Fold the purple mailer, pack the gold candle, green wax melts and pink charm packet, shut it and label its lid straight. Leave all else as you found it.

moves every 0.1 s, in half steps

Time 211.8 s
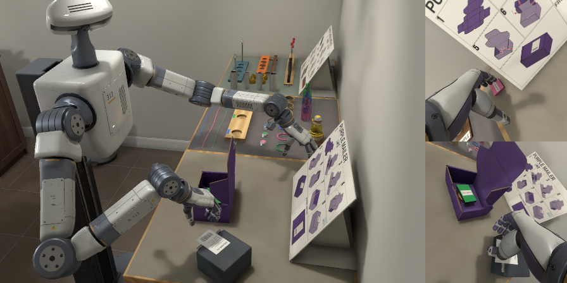C531 R480706478500600500586500551040t515519625i521574625m504574626r487575622l473577609e394686425 L572716571501600506411498546092t515507625i521400626m504400626r487399622l472401605e482671625

L592522484503474495500
L575528488502478497500
L543536493
L515540496502496497500
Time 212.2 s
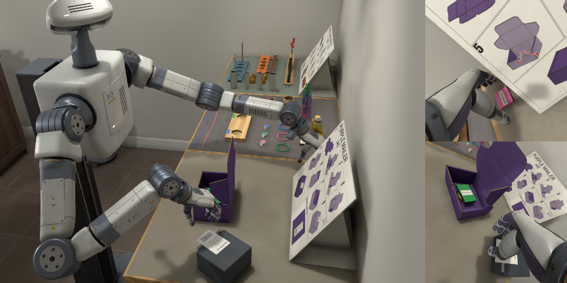C531 R480706478500600500586500551040t515519625i521574625m504574626r487575622l473577609e394686425 L588723569501600507405499533092t515507625i521400626m504400626r487399622l472401605e489666607

L501528498
hold
hold
hold
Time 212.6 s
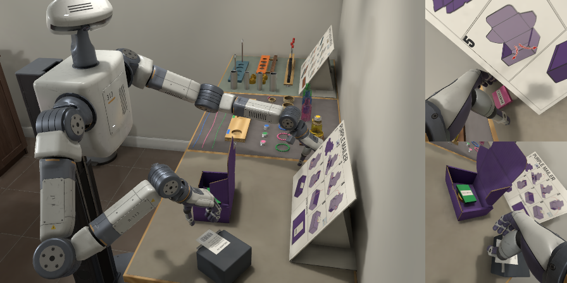C531 R480705478500600500586500551040t515519625i521574625m504574626r487575622l473577609e394686425 L588725569502600508405500532092t515507625i521400626m504400626r487399622l472401605e489667605

L501514498t500496500i500505500m500505500r500505500l500506502
L500526500t500489500i500511500m500511500r500512500l500511504
L500522500m500511500l500512503
Lt500491499i500509499m500512499r500511500l499512501
